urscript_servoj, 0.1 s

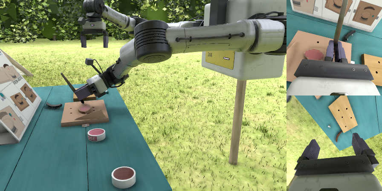R joints 91 51 -73 94 -85 101 -24, 555 -296 238, 6 12 -99, 92 -38 1, 94. L joints 90 -3 -116 81 -154 80 113, 637 -81 68, 91 11 -40, 12 -99 -1, 8. Torso joints 253. Base. Camera 601 846 330, -22 -93 -29, -97 24 -1
servoj([1.5932, 0.8915, -1.2669, 1.6382, -1.4817, 1.7618, -0.4107]) # right
rq_move(0) # right
servoj([1.5731, -0.0513, -2.0298, 1.4168, -2.6862, 1.3960, 1.9758]) # left
rq_move(232) # left
set_torso([0.253])
set_base([0.000, 0.000, 0.0000])

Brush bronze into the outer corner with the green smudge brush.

servoj([1.5933, 0.8935, -1.2666, 1.6402, -1.4807, 1.7625, -0.4105]) # right
servoj([1.5671, -0.0599, -2.0248, 1.4153, -2.6868, 1.3967, 1.9831]) # left
rq_move(255) # left
set_base([0.000, 0.000, -0.0002])
